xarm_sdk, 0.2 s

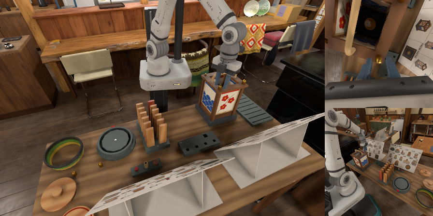R 435 278 272, 1 1 -100, 78 62 1, 33. Base. Camera 1044 -35 693, -74 4 -67, 7 100 -2
arm.set_servo_cartesian([434.8, 277.7, 272.2, 179.5, -0.1, 128.5])
arm.set_gripper_position(253)
base.move(0.0, 0.0, 0.0)

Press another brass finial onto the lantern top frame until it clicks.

arm.set_servo_cartesian([440.0, 262.6, 293.8, 179.5, -0.1, 128.2])
arm.set_gripper_position(265)
base.move(0.1, 0.0, 0.0)
